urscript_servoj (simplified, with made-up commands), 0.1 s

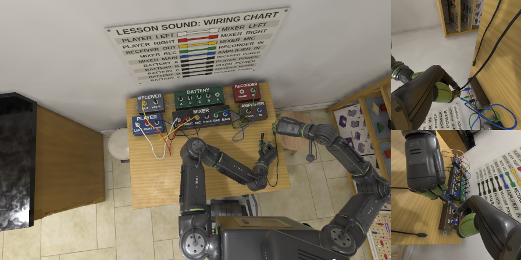R joints 52 54 -50 113 79 -62 -37, 473 -163 993, 32 -2 -95, 17 98 4, 6, tips 15 32 124, 16 62 126, 7 44 75, -9 40 66, -22 39 59. L joints 75 5 -113 117 -2 -85 33, 411 -98 947, 84 19 -51, -24 97 -2, 0, tips 12 -41 125, 17 -51 126, 7 -45 64, -10 -42 57, -22 -42 52. Torso joints 466. Base. Camera 251 217 1965, 21 0 -98, 1 -100 0
right: servoj([0.9063, 0.9450, -0.8770, 1.9804, 1.3842, -1.0862, -0.6504])
right: rq_move(240)
right: set_thumb([0.015, 0.032, 0.124])
right: set_index([0.016, 0.062, 0.126])
right: set_middle([0.007, 0.044, 0.075])
right: set_ring([-0.009, 0.040, 0.066])
right: set_little([-0.022, 0.039, 0.059])
left: servoj([1.3047, 0.0825, -1.9646, 2.0391, -0.0434, -1.4859, 0.5719])
left: rq_move(255)
left: set_thumb([0.012, -0.041, 0.125])
left: set_index([0.017, -0.051, 0.126])
left: set_middle([0.007, -0.045, 0.064])
left: set_ring([-0.010, -0.042, 0.057])
left: set_little([-0.022, -0.042, 0.052])
set_torso([0.466])
set_base([0.000, 0.000, 0.0000])

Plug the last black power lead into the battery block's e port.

right: servoj([0.7705, 1.0404, -0.8693, 2.0444, 1.3472, -0.8910, -0.8715])
right: rq_move(239)
right: set_thumb([0.015, 0.031, 0.125])
left: servoj([1.3098, 0.0887, -1.9844, 2.1490, -0.0724, -1.7142, 0.5617])
left: set_thumb([0.016, -0.057, 0.119])
left: set_index([0.019, -0.035, 0.119])
left: set_middle([0.007, -0.044, 0.064])
left: set_ring([-0.010, -0.043, 0.056])
